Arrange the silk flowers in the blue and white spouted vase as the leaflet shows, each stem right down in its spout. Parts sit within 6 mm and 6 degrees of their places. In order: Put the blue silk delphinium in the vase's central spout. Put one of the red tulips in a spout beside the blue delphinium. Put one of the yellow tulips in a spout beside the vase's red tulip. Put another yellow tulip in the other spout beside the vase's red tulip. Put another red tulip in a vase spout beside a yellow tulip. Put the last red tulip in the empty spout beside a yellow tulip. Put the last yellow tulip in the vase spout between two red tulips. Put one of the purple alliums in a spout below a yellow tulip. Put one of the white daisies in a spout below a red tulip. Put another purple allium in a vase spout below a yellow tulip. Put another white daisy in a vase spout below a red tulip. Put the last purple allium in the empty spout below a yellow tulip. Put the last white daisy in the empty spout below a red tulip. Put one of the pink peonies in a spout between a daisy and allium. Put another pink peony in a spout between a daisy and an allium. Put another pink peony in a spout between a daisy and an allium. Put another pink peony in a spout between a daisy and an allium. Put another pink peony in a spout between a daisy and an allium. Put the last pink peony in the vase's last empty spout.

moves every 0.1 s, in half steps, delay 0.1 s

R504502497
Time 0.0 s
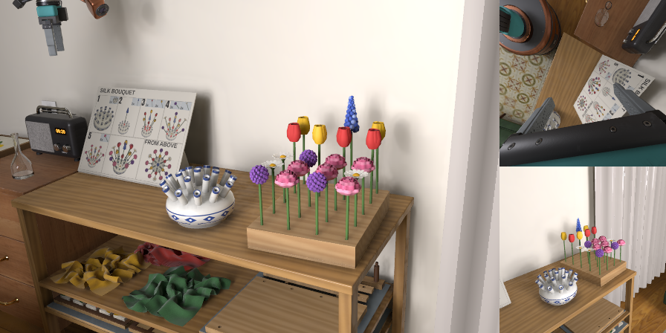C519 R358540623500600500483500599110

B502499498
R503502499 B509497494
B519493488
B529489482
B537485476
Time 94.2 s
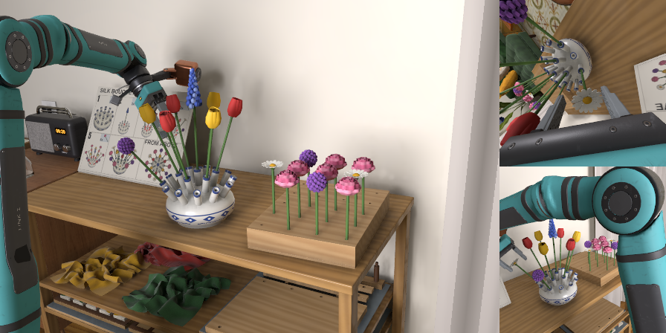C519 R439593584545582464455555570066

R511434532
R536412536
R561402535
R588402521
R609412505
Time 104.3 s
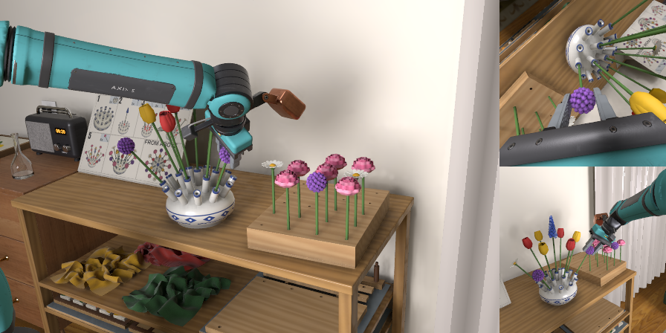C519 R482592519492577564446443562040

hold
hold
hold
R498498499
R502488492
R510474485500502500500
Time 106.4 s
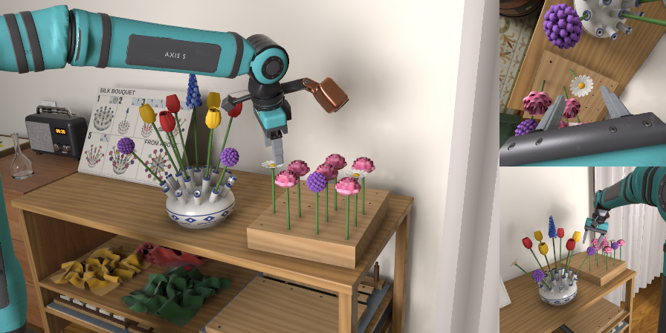C519 R508593522507595530479472594066

hold
hold
R496516503
R496534507
R494552513
R495560515
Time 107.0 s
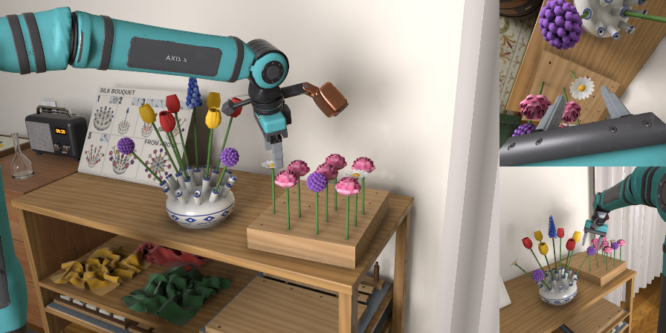C519 R508597523507595530479472594066

R493552514
R495540511
R495522506
R497512501
hold
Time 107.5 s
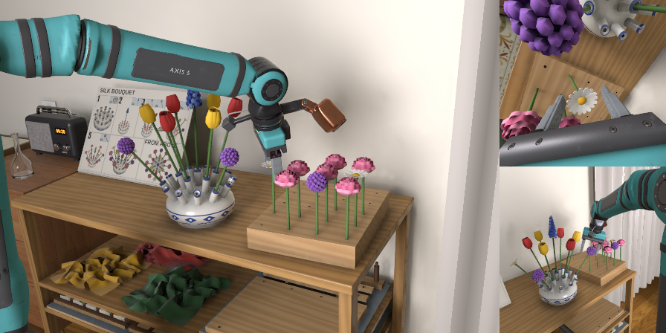C519 R507605525507595530479472594066

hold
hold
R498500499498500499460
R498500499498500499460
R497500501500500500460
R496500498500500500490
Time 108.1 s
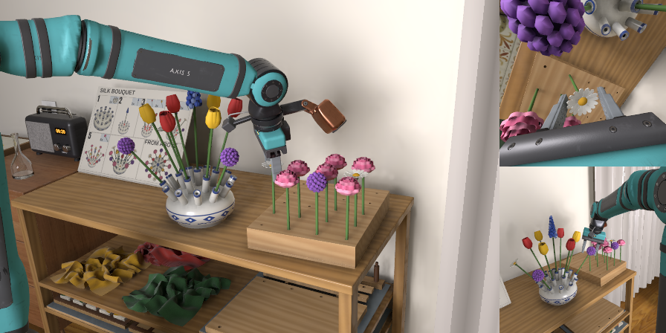C519 R507605525507595529479473594049

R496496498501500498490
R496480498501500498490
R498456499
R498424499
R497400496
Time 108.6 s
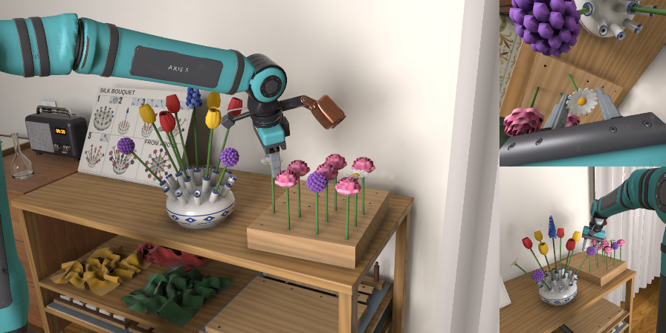C519 R507600525508595530478473594049

R486392484504498497500
R474396467507494495500
R452408443512490490500
R435416423515486487500
R418434408519482485500
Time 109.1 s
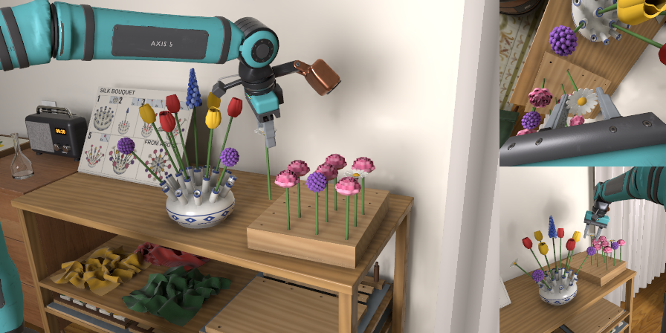C519 R500579516511593536472468591048

R404448405522480482500
R392468411525478481500
R380480422527478478500
R368488443527476478500
R359490465527476478500
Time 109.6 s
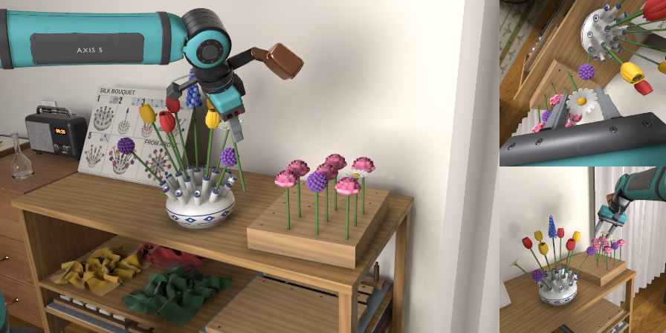C519 R481573502517584551456460580048

R354494488527476478500
R352498505528476480500
R353510521526478479500
R358522534524480483500
R373540544521482486500
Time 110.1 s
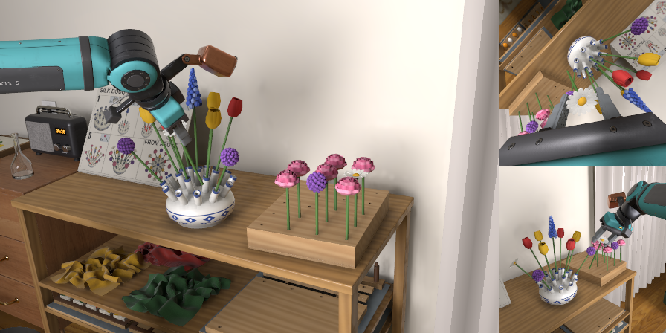C519 R452573503519571568438455564048

R395552550517484488500
R430556546
R463548538507494495500
R486532524
R496518513503498499500
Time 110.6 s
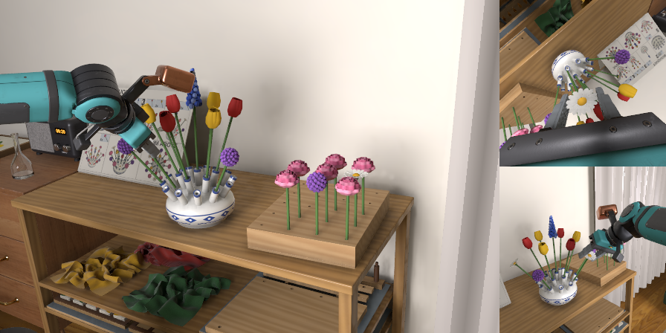C519 R439581511518564574431454556048

hold
hold
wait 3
R502502501
R504504502
hold
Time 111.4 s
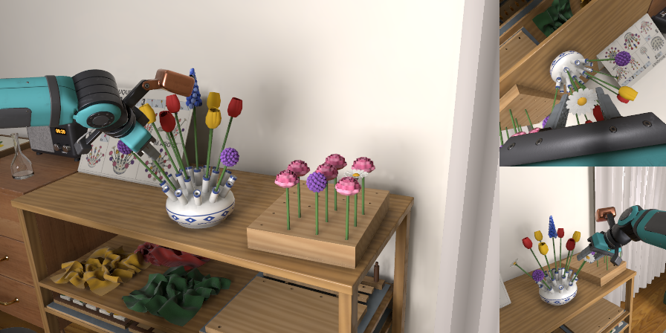C519 R439582512518564575431454556048

hold
hold
R499502502
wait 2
R501508507
R504516511
R505526516498500499500
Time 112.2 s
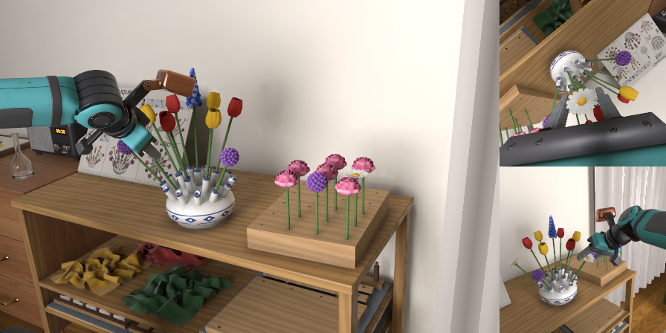C519 R439583513518564575431454556048

R508534520
R509538522
R510540525
R511540523
R509538522
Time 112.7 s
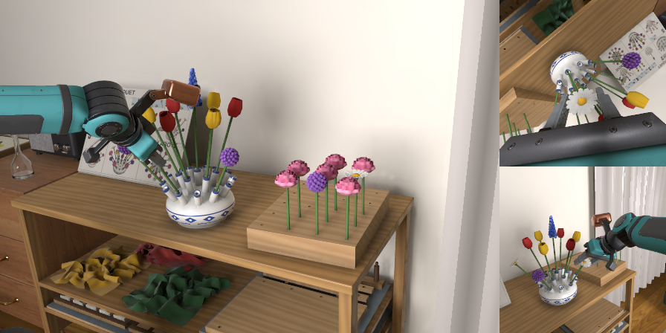C519 R441590517518565574430455556048

R508530520
R506524514
R504516509
hold
hold
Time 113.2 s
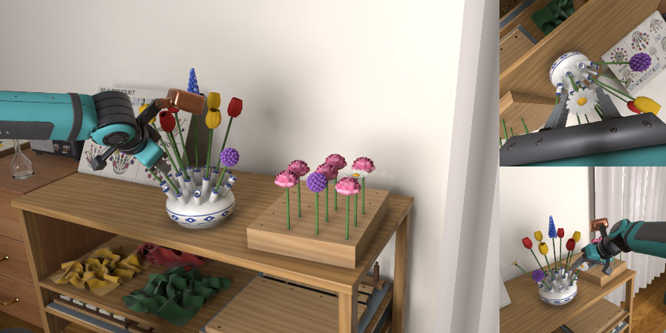C519 R442593519518564575430455556048

hold
R499502502500500500500
hold
hold
hold
R499502502500500500518
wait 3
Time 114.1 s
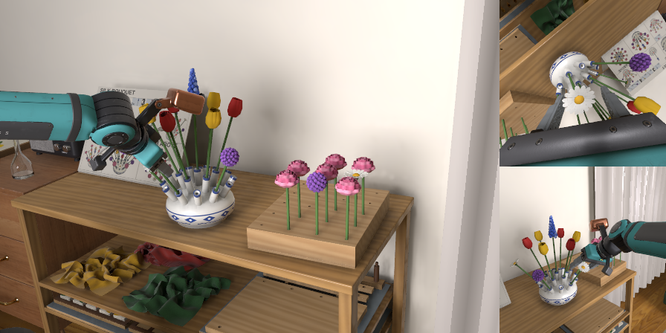C519 R442593519518564575430455556066

R500502500
R499494493
R501482480
R510464462497504501500
R526448448493506501500
R554440440488512501500
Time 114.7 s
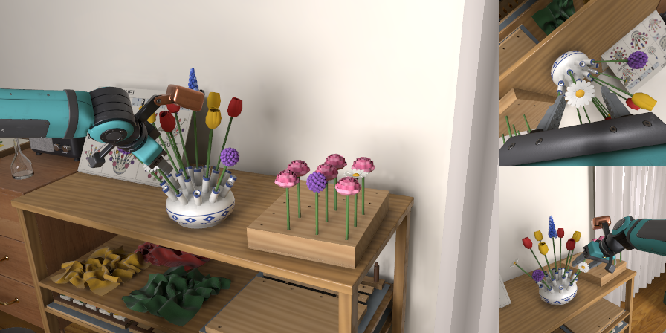C519 R443589514519565574431455557066

R583438436484516501500
R609448443480522499500
R628460450478526500500
R638472461473528500500
R645482469470530501500
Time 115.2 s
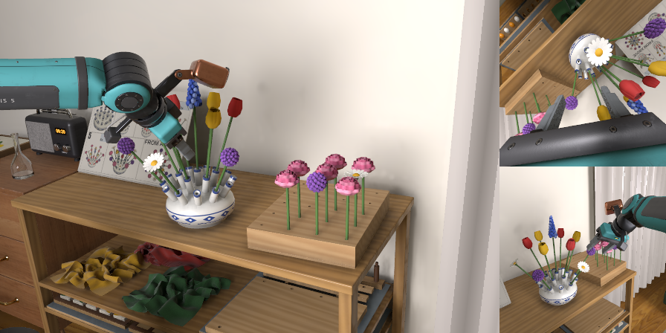C519 R463579503527573562440462571066

R648490476469532500500
R651494479469534500500
R650496481470534498500
R649498483470534498500
R647506484470534498500
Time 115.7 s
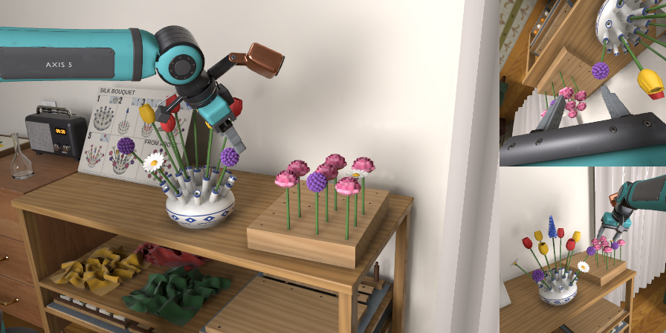C519 R492577498537584539458478588066

R646514485470532498500
R643524486472530497500
R640534487474526498500
R627546487479522498500
R608556489483518498500
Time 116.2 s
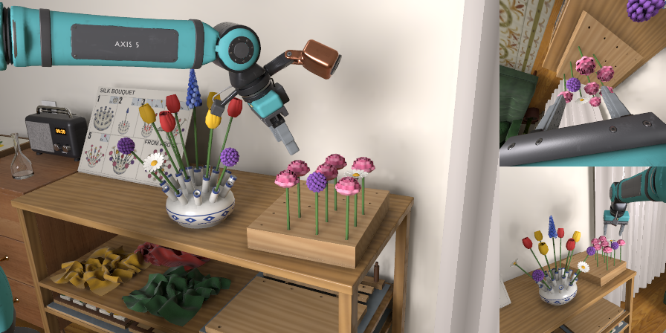C519 R519581494542589515476495597066

R575558493487514498500
R545552495
R521536499
R507520499498502499500
hold
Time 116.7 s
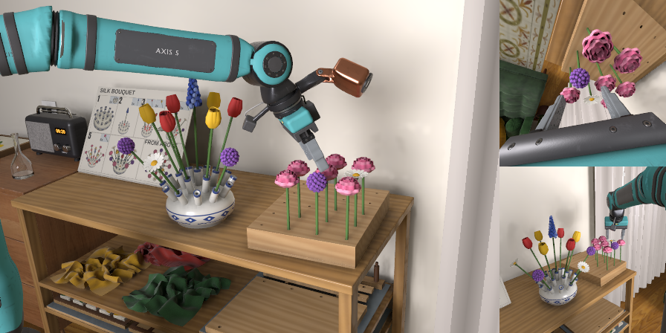C519 R529590493543590508482500598066

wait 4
R496500498
hold
R495498497
hold
hold
hold
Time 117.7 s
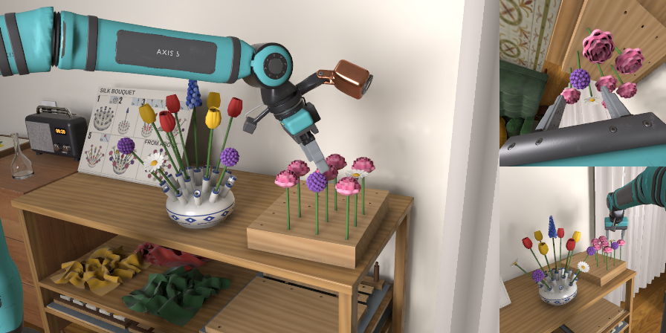C519 R529590493543590508482500598066

R498518499500500500490
R498536499
R498558499
R498566499
R498560499
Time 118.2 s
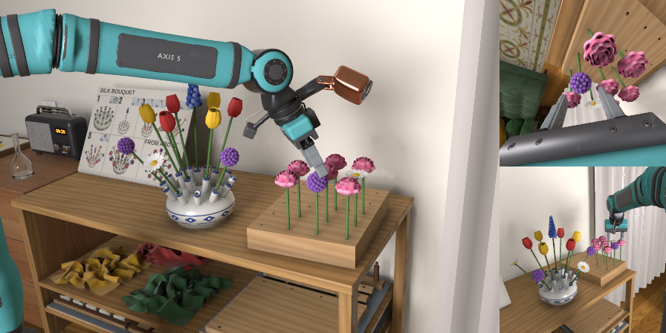C519 R529596493543590507482500598056

R498544499
R496526498
hold
hold
hold
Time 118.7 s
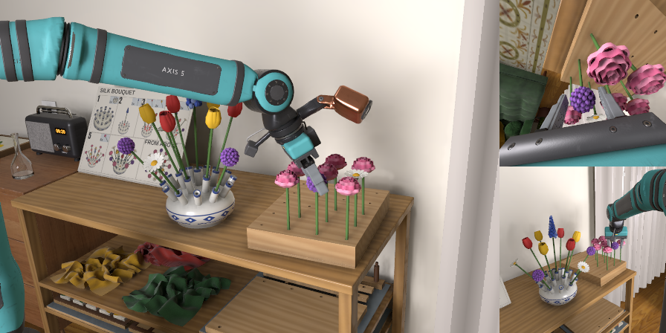C519 R529603493543590507482500598056

R498500499500500500460
R498500499500500500460
R498500499500500500460
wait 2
R498500499501500498460
R498498499501500498490
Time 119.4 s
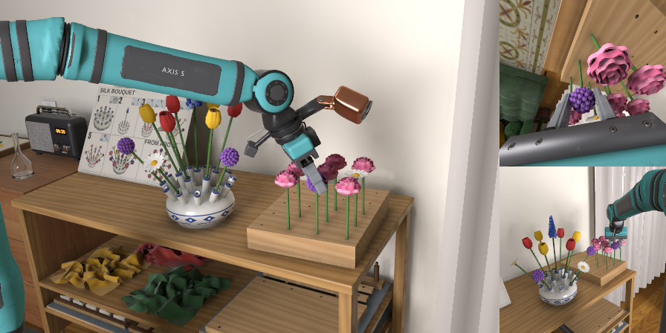C519 R529603493543590507482500598041

R498480499501500498490
R498456499500500500490
R497418501
R499386502
R497366510497502501500
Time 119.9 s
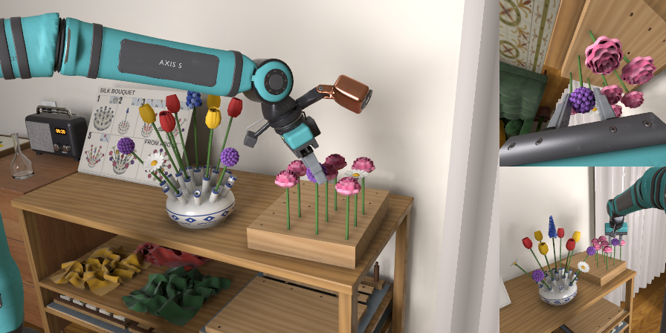C519 R529590493543590507482500598040

R497358519495504502500
R496360534490504502500
R494364548487506503500
R491374567485506504500
R486386582484508505500
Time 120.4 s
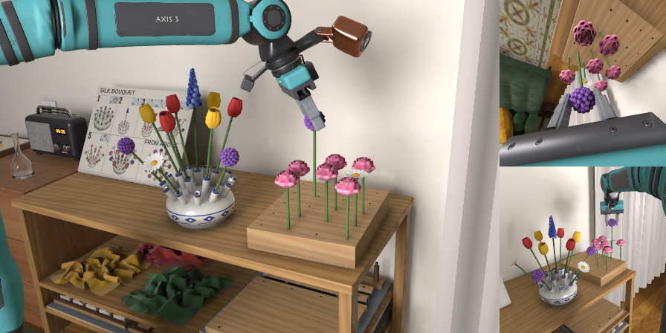C519 R529566500542591501485506599040

R477406600482510505500
R468430614481510506500
R458460624479510505500
R453488631479510507500
R448512631479510507500
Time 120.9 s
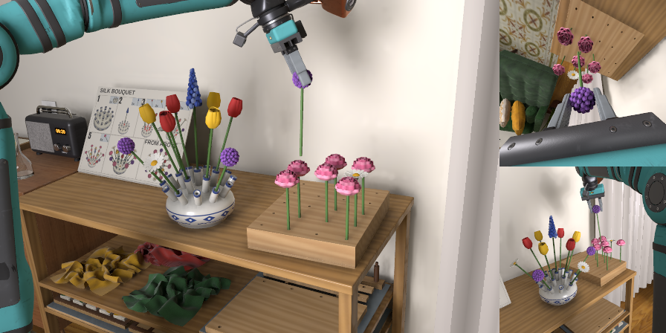C519 R524552522538592486491518598040

R447528630479512507500
R446540627479512507500
R445546624479512507500
R441548623479512507500
R436552620479512507500
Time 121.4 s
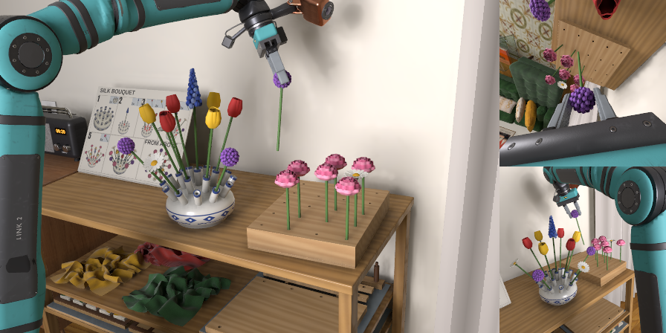C519 R514559547532590470498532595040

R430552617479510507500
R426554613479510507500
R421554610479510507500
R417554608481510506500
R413554607482508505500
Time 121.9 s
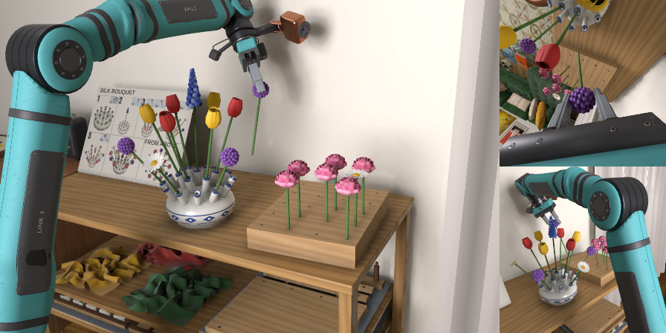C519 R500569570525586455502546589040

R413554604484508505500
R415552599487506505500
R421550588489506504500
R436542566494504504500
R453532546496504503500
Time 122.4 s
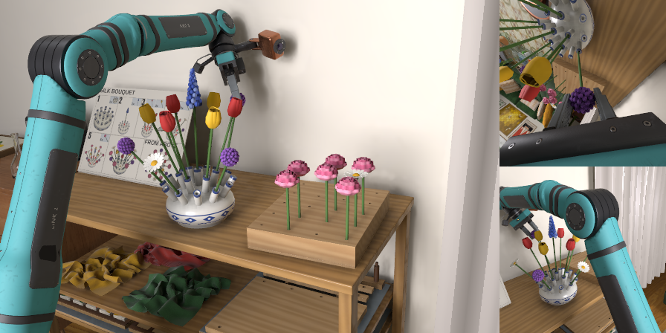C519 R485579589521582446505554584040

R473520522
hold
hold
R496500498500500500500
hold
hold
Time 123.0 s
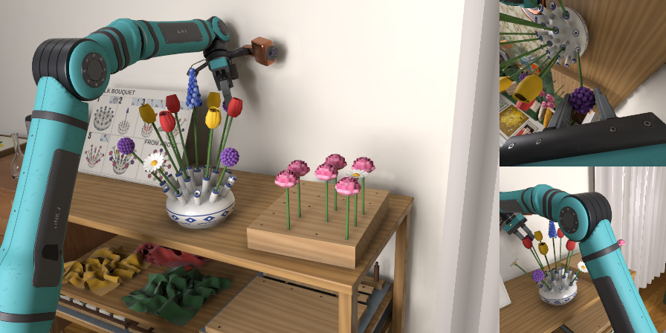C519 R482582592520582446505554584040

hold
R496508496
R494516490
R492526485
R489530481
R488534479
R487536478
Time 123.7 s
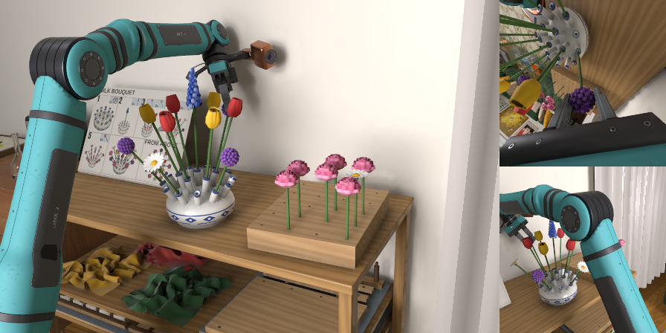C519 R481586590520582446505554584040

R486536475
R487534478
R489528481
R492522485
hold
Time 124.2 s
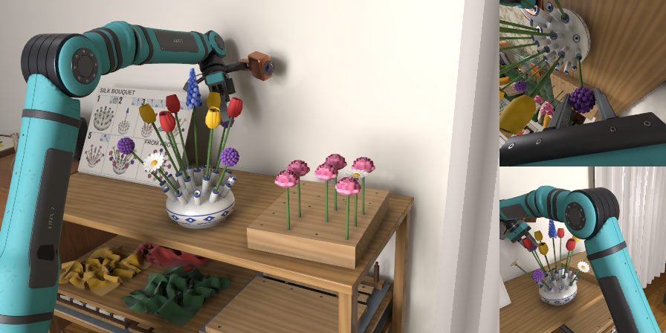C519 R479592586520582446505554584040

hold
R497504496
hold
hold
R498500499
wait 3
R496500498501500498525
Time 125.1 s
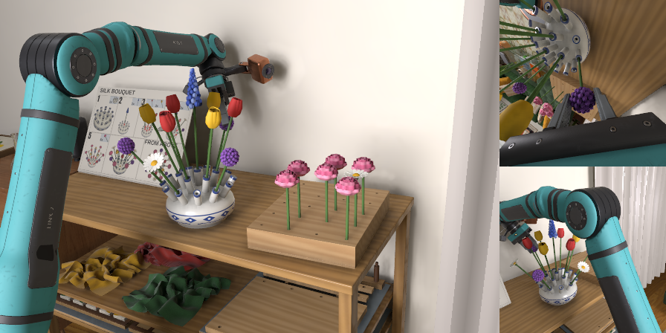C519 R479593586520582446505554584040

hold
hold
R498500499500500500500
R499494502
R503482508
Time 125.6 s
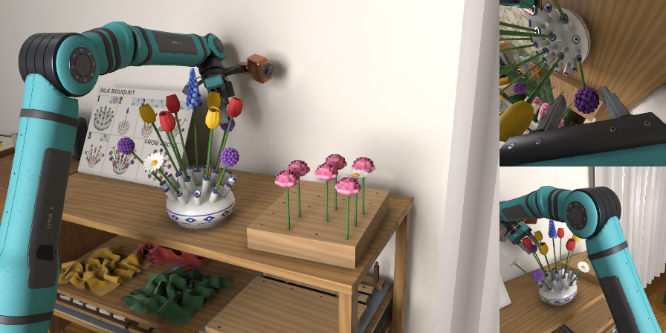C519 R479593586520582446505554584065

R513466513502500501500
R530448511504498502500
R552436499507494504500
R573430474512490504500
R590434449517488506500
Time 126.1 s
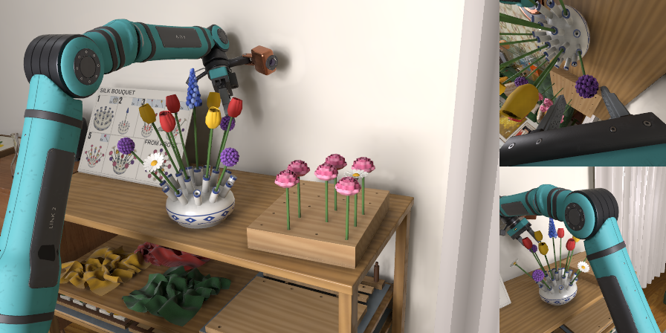C519 R484585587520583448503552585065

R600446425521484506500
R602462408525482508500
R596476396530480508500
R593490390531478509500
R587500387531478509500
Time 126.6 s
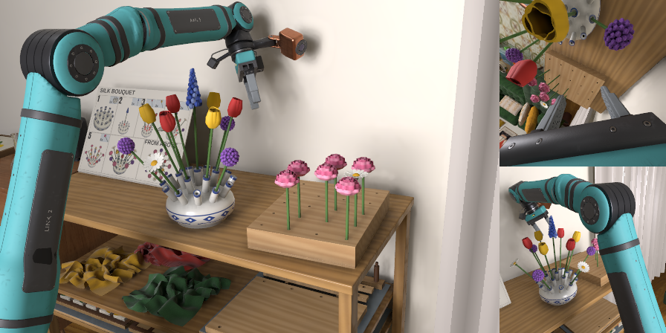C519 R503576572520591464491539592065

R585506384531478509500
R581510382532478507500
R579512381530480506500
R578516380528480507500
R577518377526482506500
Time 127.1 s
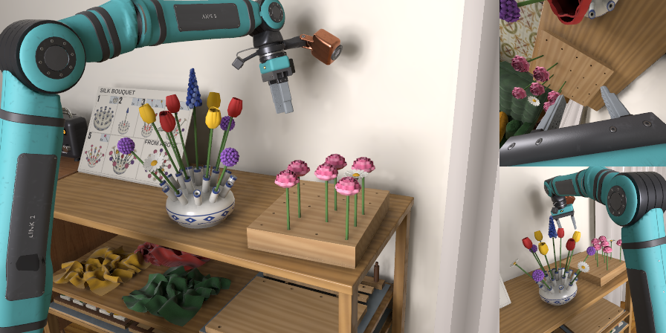C519 R521578547517598488474516595065

R577518377521484506500
R578518376518488504500
R579520376
R580526375506496501500
R580532375
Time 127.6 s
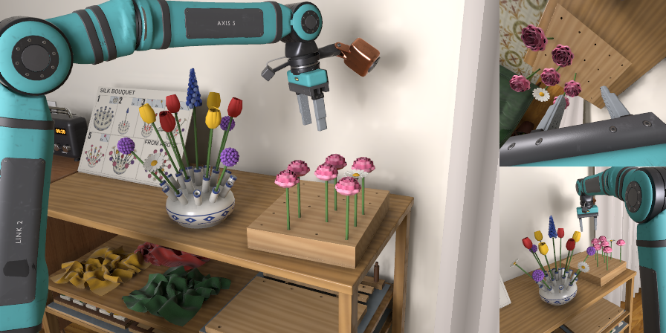C519 R535581525514599501466504594065

R576542379
R568552391
R553560410
R537558440
R520546465
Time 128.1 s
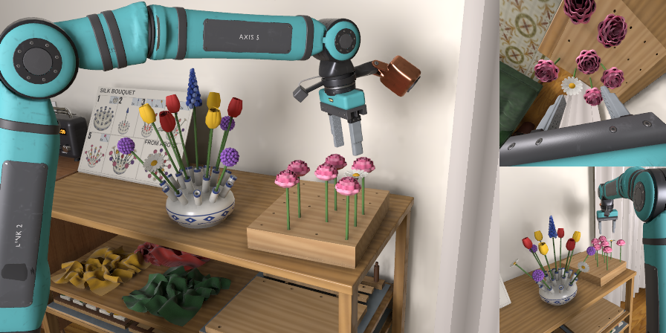C519 R549590503514599502465503594065

R507528486
hold
hold
hold
R496514498
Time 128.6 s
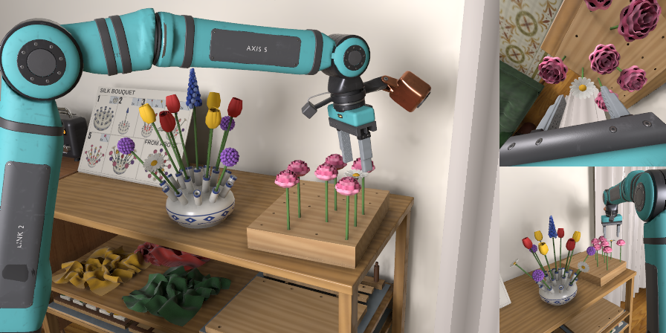C519 R551595501514599501466504594065

R496526498
R497542496
R499548497
R499544497
R498534499
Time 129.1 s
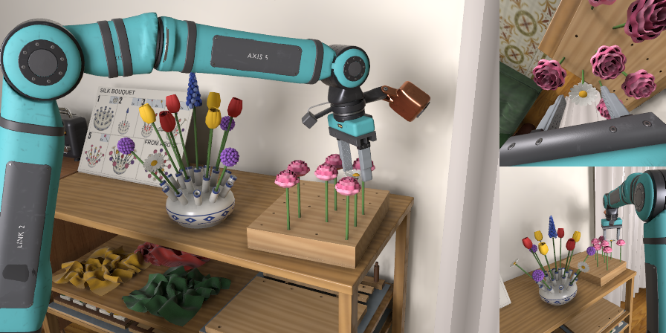C519 R551602500514599501466504594065

R496520498
hold
hold
hold
R498500499501500498460
R498500499501500498460
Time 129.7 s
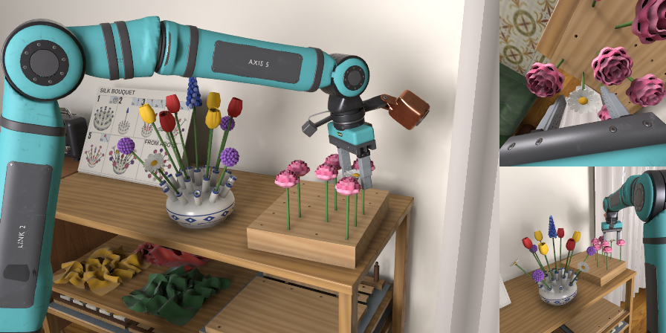C519 R551604500514599501466504594065

R498500499500500500460
R498500499500500500490
R498496499500500500490
R498480499500500500490
R496456498
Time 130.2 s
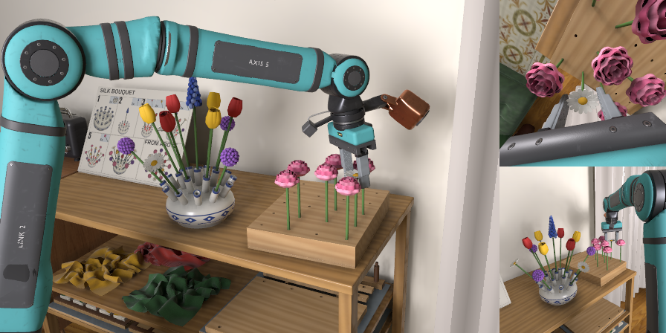C519 R551604500514599501466504594051

R498418499
R498388499
R497364501
R496356504
R492354512
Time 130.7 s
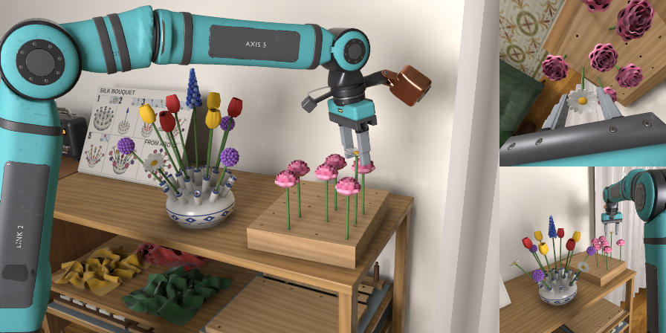C519 R551586500514599501466504594051

R488358523
R480368539
R471382559501498503500
R455408582500494509500
R441436600501492516500
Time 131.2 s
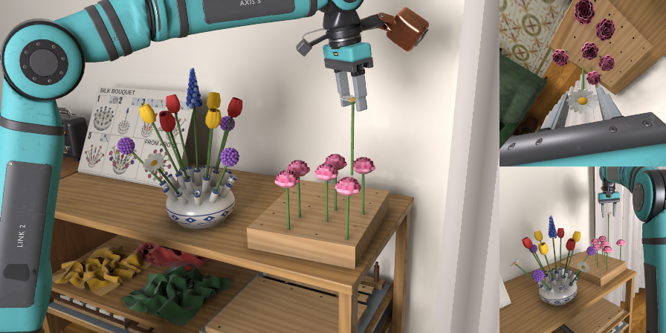C519 R548560507514599502465503594050

R426472613503488526500
R417502617504484533500
R409528616505480538500
R403548610504478542500
R404564604505478545500
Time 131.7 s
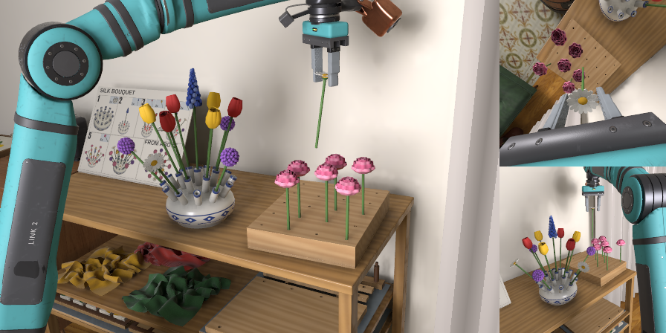C519 R532557531493600504455494589050

R403574597505480545500
R404582591505480545500
R405586582504482542500
R410590569503484535500
R418588553504486529500
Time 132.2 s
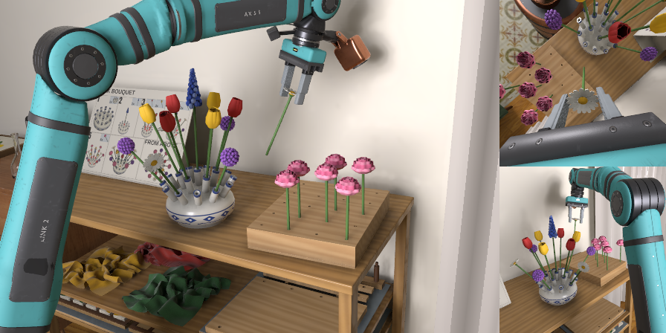C519 R516570548467594503448479583050

R433576531504490520500
R452558516503494513500
R470534505
hold
hold
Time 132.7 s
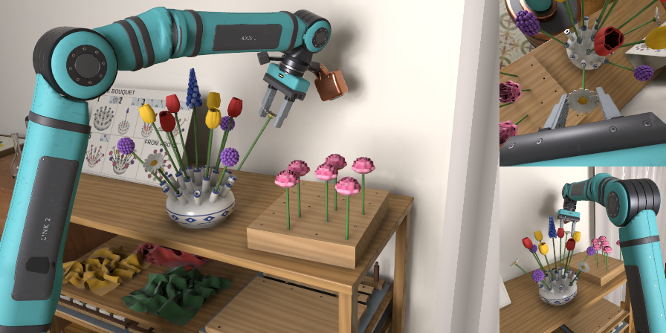C519 R506583554457590502446472579050

hold
hold
R495506497498500499500
R490510497496498498500
R484520496
R479528498
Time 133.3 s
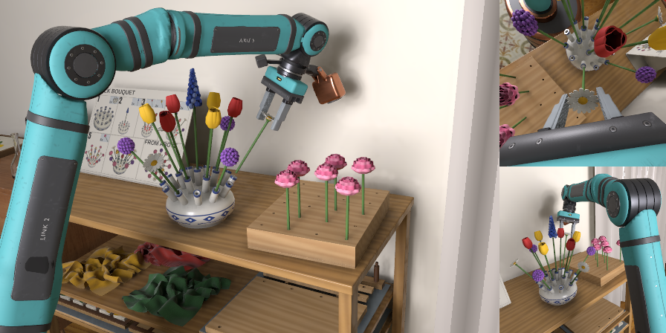C519 R504585554457590501445473579050

R475534496
R472538497
R472538497
R472538497
R477532497
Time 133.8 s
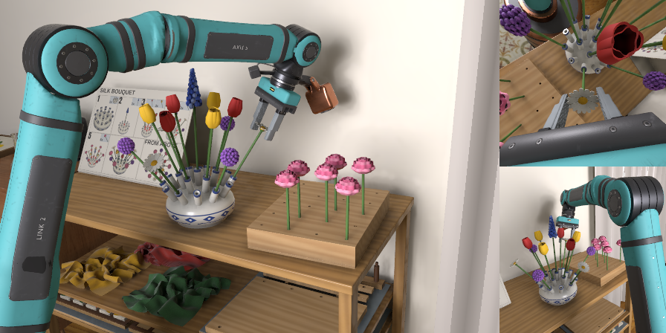C519 R500591553457590501445474579050

R481524497
R487514498
hold
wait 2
R498500499
hold
